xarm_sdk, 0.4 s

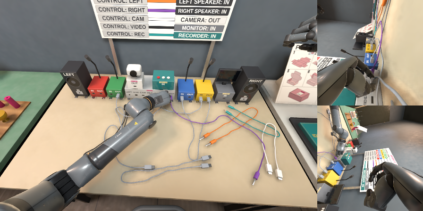R 528 -395 393, 72 -2 -69, 27 93 26, 9, tips 17 28 108, 25 64 109, 6 44 75, -13 40 67. L 644 -27 39, 77 -7 -64, -15 95 -29, 1, tips 14 -33 123, 24 -58 125, 6 -45 63, -14 -43 56. Base. Head 0 50. Camera 126 0 600, 64 0 -77, 0 -100 0
right.set_servo_cartesian([527.9, -395.5, 393.0, 159.2, 42.3, 149.2])
right.set_gripper_position(81)
right.move_thumb(17.1, 28.1, 108.1)
right.move_index(25.5, 63.6, 108.9)
right.move_middle(5.6, 43.7, 74.9)
right.move_ring(-13.1, 40.4, 66.6)
left.set_servo_cartesian([644.2, -27.3, 38.8, -155.8, 45.7, -153.1])
left.set_gripper_position(13)
left.move_thumb(14.1, -33.4, 123.3)
left.move_index(24.5, -57.7, 124.7)
left.move_middle(5.6, -45.0, 63.4)
left.move_ring(-13.5, -42.6, 56.2)
base.move(0.0, 0.0, 0.0)
head.move(0.0, 50.1)

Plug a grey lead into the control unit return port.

right.set_servo_cartesian([528.9, -395.6, 392.4, 159.2, 42.3, 149.2])
right.set_gripper_position(79)
right.move_thumb(17.2, 28.1, 108.1)
right.move_index(24.9, 63.7, 108.9)
right.move_middle(5.6, 43.7, 75.0)
right.move_ring(-13.3, 40.6, 66.0)
left.set_servo_cartesian([647.1, -27.5, 38.9, -155.8, 45.8, -153.1])
left.set_gripper_position(0)
left.move_thumb(19.6, -60.5, 112.3)
left.move_index(22.4, -32.6, 112.7)
left.move_middle(5.6, -44.8, 63.6)
left.move_ring(-13.4, -42.2, 56.2)
base.move(0.2, 0.0, 0.0)
